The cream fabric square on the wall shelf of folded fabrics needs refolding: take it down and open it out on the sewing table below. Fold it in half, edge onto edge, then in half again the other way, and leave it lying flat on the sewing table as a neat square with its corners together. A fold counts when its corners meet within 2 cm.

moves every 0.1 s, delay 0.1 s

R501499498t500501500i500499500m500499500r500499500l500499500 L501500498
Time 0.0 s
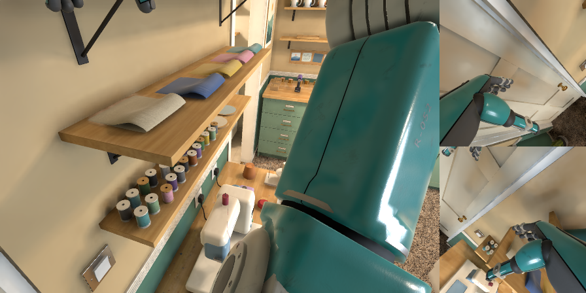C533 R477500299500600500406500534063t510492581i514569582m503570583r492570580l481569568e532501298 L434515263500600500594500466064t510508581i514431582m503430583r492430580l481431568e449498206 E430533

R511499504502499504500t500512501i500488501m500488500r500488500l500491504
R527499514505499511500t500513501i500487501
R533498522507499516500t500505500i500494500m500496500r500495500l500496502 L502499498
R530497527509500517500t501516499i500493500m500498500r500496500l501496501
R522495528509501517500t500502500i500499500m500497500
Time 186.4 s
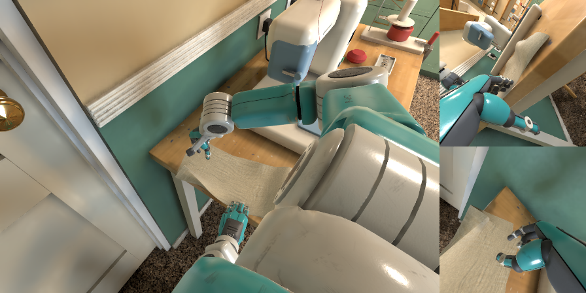C552 R488611332514598484435521573017t509511582i512548583m504529549r493526544l486526539e542552310 L509626294513592536468539413064t510508581i514432582m502430583r492430580l481431568e470583225 E445552

Rt499494500i502506500
Rt498491499i501506500
Rt499490498i501506500
Ri500506499
Ri500506499
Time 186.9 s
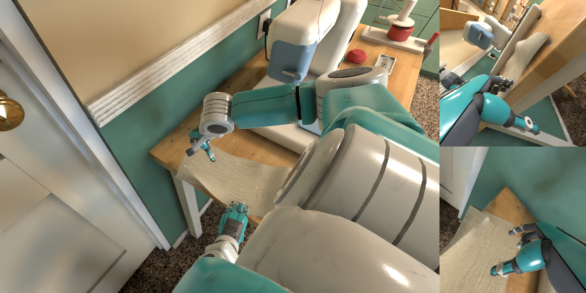C552 R488611332514598484435522573034t507498582i514557584m504529549r493526544l486526539e542552310 L509626294513592536468539413064t510508581i514432582m502430583r492430580l481431568e470583225 E445552

Ri500506499
Ri501506499 Lm501501500
Ri501506499
Ri501506498
R500500498i500506498 Lm500500501
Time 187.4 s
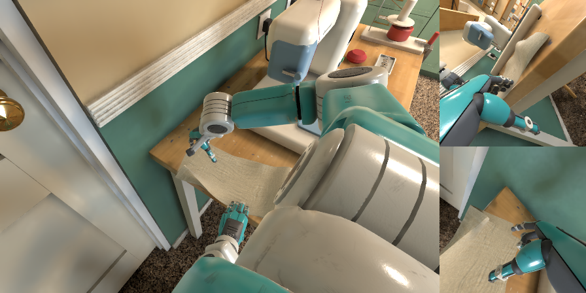C552 R488611332514598484435522573045t506493581i515567582m504529549r493526544l486526539e542552310 L509626294513592536468539413064t510508581i514432582m503430582r492430580l481431568e470583225 E445552

R499503496500501500500i500506498
R499505494500503500500i500506498
R499507493500504500500i500506497
R498508493500504500500i500506497
R498508494500504500500t499500500i500506497
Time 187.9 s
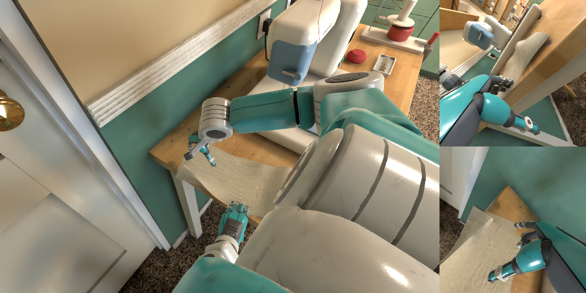C552 R487613331514598483437522574050t506493581i515576579m504529549r493526544l486526539e542554309 L509626294513592536468539413064t510508581i514432582m503430583r492430580l481431568e470583225 E445552

R498507494500504500500i501505497
R499504495
Ri500502498
Ri500502498
hold
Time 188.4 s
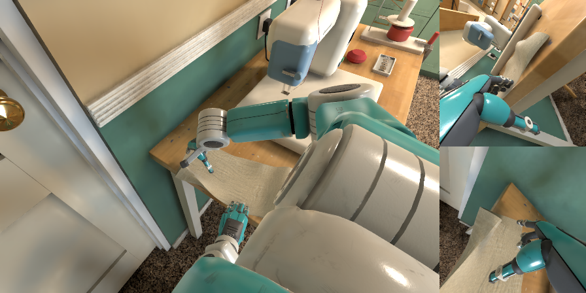C552 R486616329513598482441522578053t506493581i516583575m504529549r493526544l486526539e541557308 L509626294513592536468539413064t510508581i514432582m503430583r492430580l481431568e470583225 E445552

R500500499 Lm499500500
R500504501502500501500
R499509503503500502500
R499512501504500503500
R500511499504500503500
R501508498
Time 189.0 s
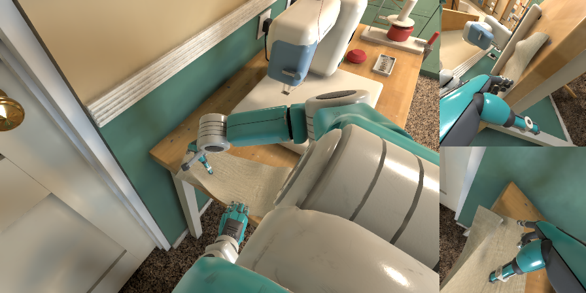C552 R486620330511598486441518579053t505493581i516583575m504529549r493526544l486526539e540560307 L509626294513592536468539413064t510508581i514432582m502430583r492430580l481431568e470583225 E445552

R501505499
R500503499i500502498
R500502498500501500500i500502498
R499501497500505500500i500502498 Li501510502
R497501496500509499500i501502498
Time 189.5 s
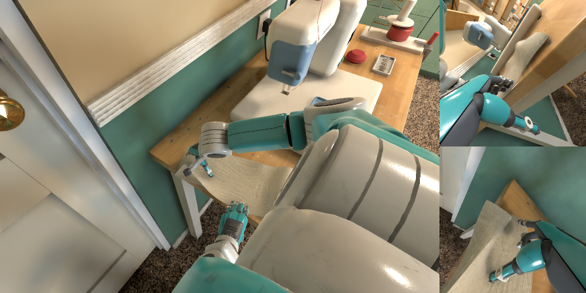C552 R486622330508599488441514579054t505493581i515585574m504529549r493526544l486526539e540561306 L509626295513592536468539413064t510508581i513432582m502430583r492430580l481431568e470583226 E445552

R496501496499513499500
R495500495499514500500i500502498 Lm500500499
R495500495499514499500i500502498
R495500495500515499500
R495500495500515500500 Lm500500501
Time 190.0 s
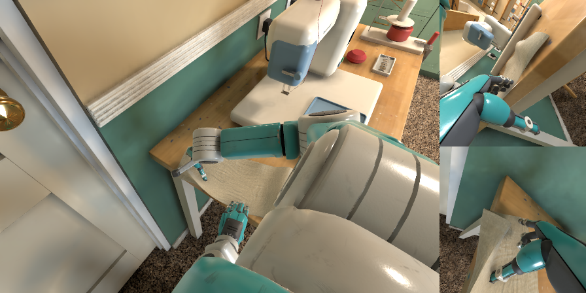C552 R484623329506599487459514590055t505493581i516586573m504529549r493526544l486526539e538565304 L509626295513592536468539413064t510508581i514432582m502430582r492430580l481431568e470583226 E445552

R495500496499514500500
R495500496499513500500
R495500497500512499500i500501499
R497500498500508499500
hold
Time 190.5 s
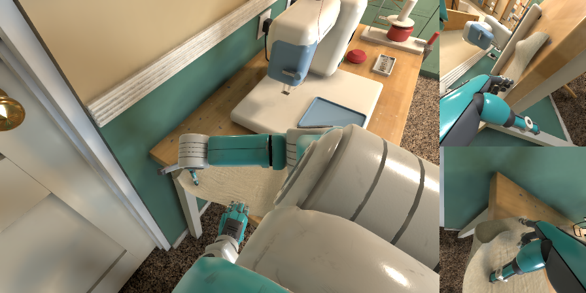C552 R481623327503599486482515597055t505493581i516587572m504529549r493526544l486526539e534570302 L509626295513592536468539413064t510508581i514432582m502430583r492430580l481431568e470583225 E445552

hold
R500500499500501500500
R499500498500505500500 Li500510502m501501500
R497500498500509500500
R495500498501511500500
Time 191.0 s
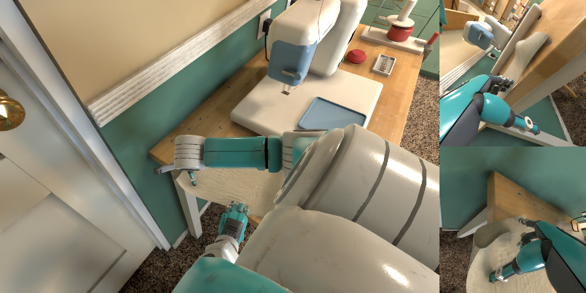C552 R480623327502599486488514598055t505493581i516587572m504529549r493526544l486526539e533571301 L509626295513592536468539413064t510508581i514432582m502430583r492430580l481431568e470583225 E445552

R495500498501512500500
R495500498501512500500
R495500498501512500500
R496501498501511500500 Lm500501500
R496501498501509500500
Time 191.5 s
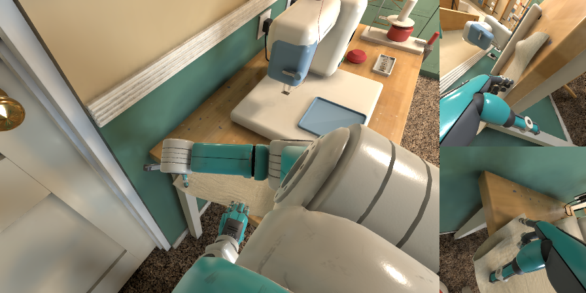C552 R477623326499599488509512599055t505493581i516587572m504529549r493526544l486526539e527575299 L509626294513592536468539413064t510508581i514432582m503430583r492430580l481431568e470583225 E445552

R498500499501505500500
R500500499500502500500
hold
hold
R501497500493499501500e500495506 Li500510502
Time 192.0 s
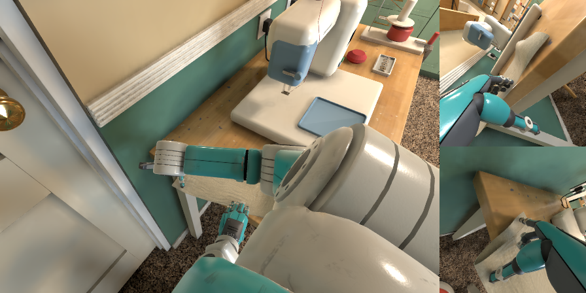C552 R476623326498599489517511598056t505493581i516588571m504529549r493526544l486526539e525576298 L510626294513592536468539413064t510508581i514432582m503430583r492430580l481431568e470583225 E445552

R502495500487497502500
R503494501484494502500i500499501
R505494501485490502500
R507496501489485501500
R509498501493482500500 Li500510502
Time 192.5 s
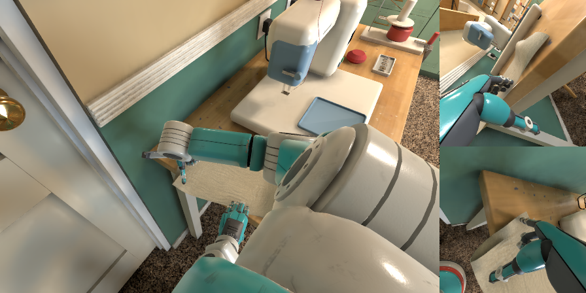C552 R477621327497596472511528595056t505493581i516589570m504529549r493526544l486526539e527573302 L509626295513592536468539413064t510508581i514432582m503430582r492430580l481431568e470583226 E445552

R509499500496481500500
R509500501498481500500
R509500501499481500500
R508500501499480499500
R508501502499480499500
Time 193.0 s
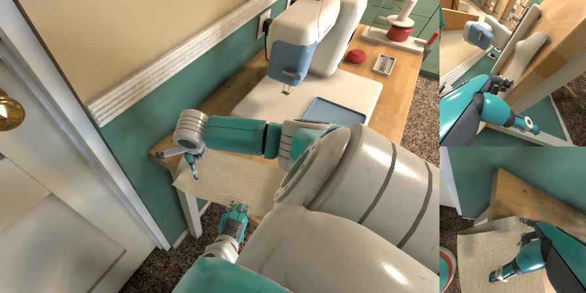C552 R481620328507593465481536591056t505493581i516589571m504529549r493526544l486526539e532568304 L509626295513592536468539413064t510508581i514432582m503430582r492430580l481431568e470583226 E445552

R508501503499481500500
R508501503501482501500 Lm500501501
R507503502503483502500
R506504501505485503500
R505504500506488504500
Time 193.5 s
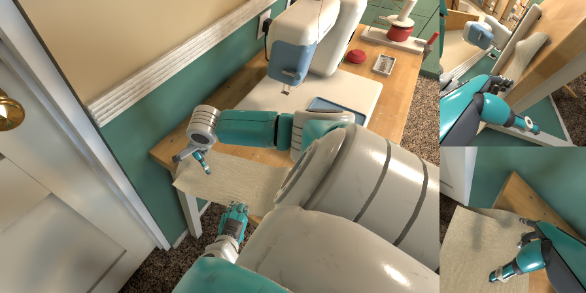C552 R486620330518594472449533579056t505493581i515588571m504529549r493526544l486526539e536565306 L509626295513592536468539413064t510508581i514432582m503430583r492430580l481431568e470583225 E445552

R504503499
R502502499501498501500
hold
hold
R501503498503499502500
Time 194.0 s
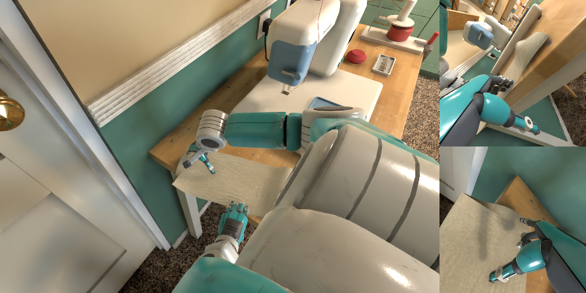C552 R487621331516597479440526575056t505493581i516589570m504529549r493526544l486526539e539564305 L509626295513592536468539413064t510508581i514432582m503430583r492430580l481431568e470583225 E445552

R501506497507499505500 Lm500501500
R501506497507500506500
R501505497505500504500
R500503498503501502500
R500502498
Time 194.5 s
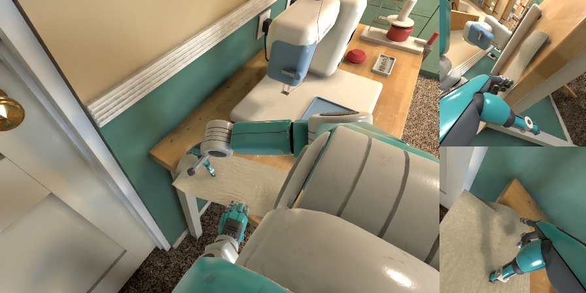C552 R487623331509599489438514577056t505493581i515589570m504529549r493526544l486526539e541564303 L509626295513592536468539413064t510508581i514432582m503430583r492430580l481431568e469583226 E445552

R499501498500503500500
R498501497500506499500
R498501496499507499500
R498501496499507499500
R498501496500507500500
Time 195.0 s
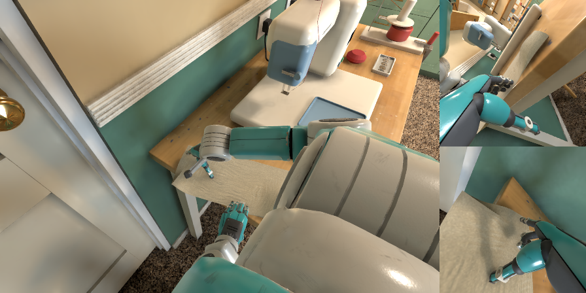C552 R486623330507599490443513582057t505493581i516589570m504529549r493526544l486526539e541566302 L509626295513592536468539413064t510508581i514432582m503430583r492430580l481431568e470583226 E445552

R497501496500507500500
hold
R500501498499502499500
hold
hold
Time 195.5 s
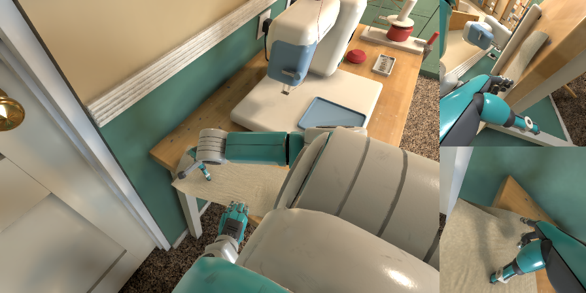C552 R485624329506599489451513586057t504492581i516590570m504529549r493526544l486526539e540568301 L509626295513592536468539413064t510508581i514432582m503430583r492430580l481431568e470583226 E445552

R500493499497499498500
R500486499495499497500
R500482499494499497500
R502481499494499496500
R507481499491499494500
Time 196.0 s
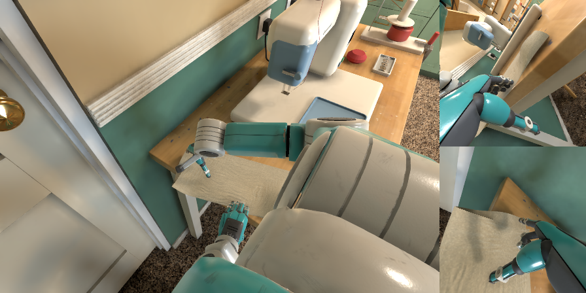C552 R486619329509598483451519585056t505492581i516587572m504529549r493526544l486526539e540566303 L509626294513592536468539413064t510508581i514432582m503430583r492430580l481431568e470583225 E445552

R513482500488498492500
R516482500486497491500 Lm499500500
R516482500486497491500 Lm499500500
R516482500487497492500 Lm500500501
R516482499487497492500 Lm501500500
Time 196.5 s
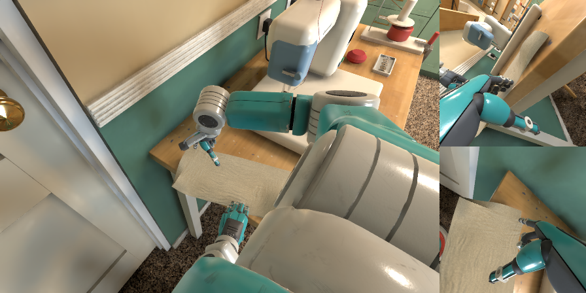C552 R492610329524590464452543576056t505493581i516587572m504529549r493526544l486526539e541558308 L509626294513592536468539413064t510508581i514432582m502430583r492430580l481431568e470583225 E445552

R517482499486497491500
R516484499487498491500
R510490499492499495500
R504496499497499498500
hold
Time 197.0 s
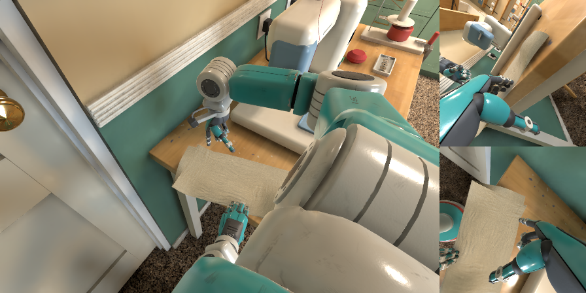C552 R500601329537576447456565563056t505493581i516587572m504529549r493526544l486526539e541553310 L509626294513592536468539413064t510508581i514432582m503430583r492430580l481431568e470583225 E445552

R500499498
hold
hold
R491508499507500505500
R481517499513500509500
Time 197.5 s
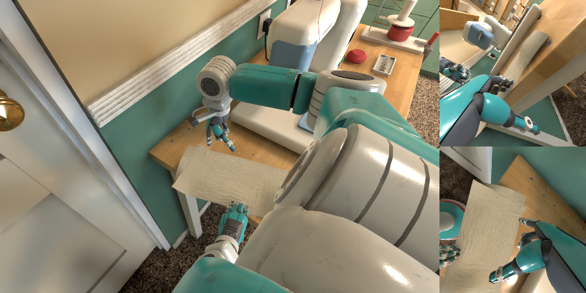C552 R500601329537576447456565562056t505493581i516587572m504529549r493526544l486526539e540553310 L509626294513592536468539413064t510508581i514432582m503430583r492430580l481431568e470583225 E445552

R476521499516500511500
R477521499516500511500
R479521499514500510500
R483521499512500509500
R490520499507500505500
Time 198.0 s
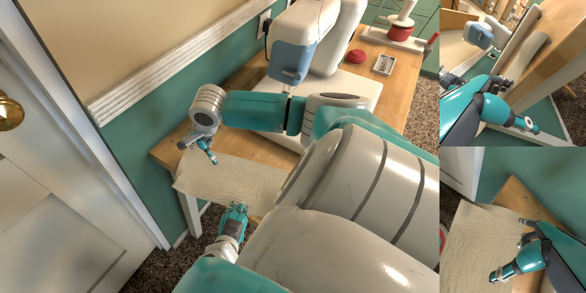C552 R489611330524591466448542574056t505493581i516587572m504529549r493526544l486526539e539561307 L509626294513592536468539413064t510508581i514432582m503430583r492430580l481431568e470583225 E445552

R497517499
R500513499
R500509499
R501505499500501500500 L500502498499501501500
R503502500500502500500 L499502498499502501500
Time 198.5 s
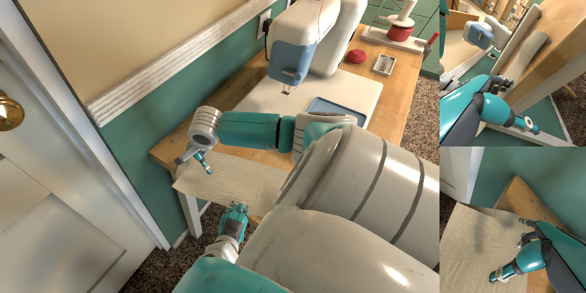C552 R485620330518595474445532578056t505493581i516588571m504529549r493526544l486526539e536566305 L509626294513592536468539413064t510508581i514432582m503430583r492430580l481431568e470583225 E445552

R505502502500504500500 L499502499499504500500i501510502m499500500
R507502503499506499500 L499502499499505500500
R510501504499507499500 L499502499499507501500
R512501504499508499500 L499502498499508501500
R513501504499509499500e504495502 L499502498499509500500
